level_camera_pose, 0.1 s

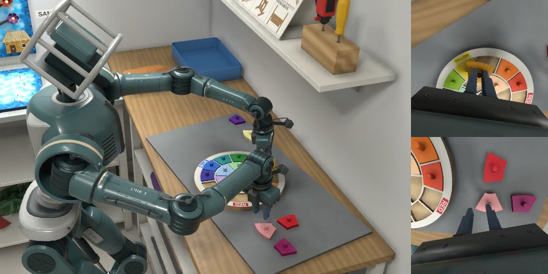R 186 1107 1265, 9 99 11, 72 1 -70, 28. L 232 1092 1520, 20 98 -2, -21 3 -98, 11. Base. Camera 1179, 1 55 84, 100 -1 0
R546777566509599511572501430028 L558773630520598498479503402011 B500500500

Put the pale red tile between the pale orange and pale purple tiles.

R550778562509599511572501430028 L561775624522598499495500400000
